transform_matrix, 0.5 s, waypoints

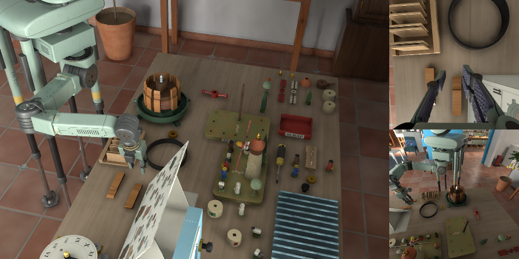R 682 -107 82, -11 21 -97, 88 48 0, 36. Base. Camera 1572 -804 1251, -49 56 -66, 74 67 2
matrix: -0.469 0.876 -0.115 0.682 0.851 0.483 0.205 -0.107 0.235 -0.002 -0.972 0.082; gripper: 0.036
base: 0.000 0.000 0.000

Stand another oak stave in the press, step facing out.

matrix: -0.485 0.874 0.031 0.723 0.872 0.486 -0.065 -0.162 -0.072 -0.005 -0.997 0.044; gripper: 0.037
